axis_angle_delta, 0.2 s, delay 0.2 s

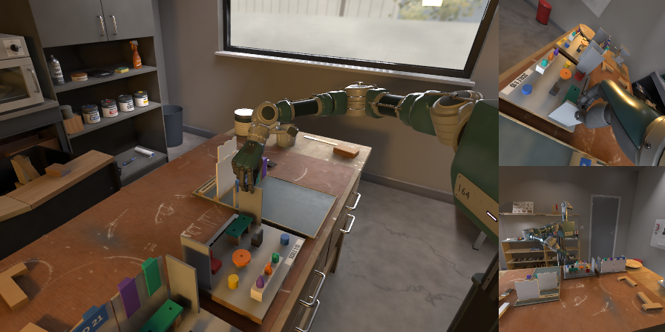R 515 -305 160, 0 3 -100, 49 87 3, 1, tips 15 40 124, 25 56 126, 6 56 125, -9 38 59, -21 41 53. Base. Camera 536 458 656, -2 -87 -49, -100 0 2

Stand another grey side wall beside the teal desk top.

position: 0.0 0.0 0.0; rotation: -0.78 0.58 0.25 0.1; gripper: 0.5; thumb: 0.0 -0.3 -0.1; index: 0.0 -0.1 0.0; middle: 0.1 0.3 0.0; ring: 0.0 0.0 0.1; little: 0.0 0.0 0.0
base: 0.0 0.0 0.0
